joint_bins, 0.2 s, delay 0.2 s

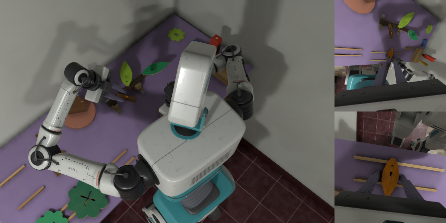R joints 67 42 -93 129 -114 87 78, 302 -132 12, 0 1 -100, -18 98 1, 77. L joints 81 36 -50 108 -71 98 -74, 385 61 312, -10 -50 -86, 52 -76 39, 24. Torso joints 386. Base. Camera -269 353 1422, 38 -31 -87, -60 -80 2

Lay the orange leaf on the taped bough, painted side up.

128 128 128 128 128 128 128 107 128 128 128 128 128 128 128 47 128 128 128 128
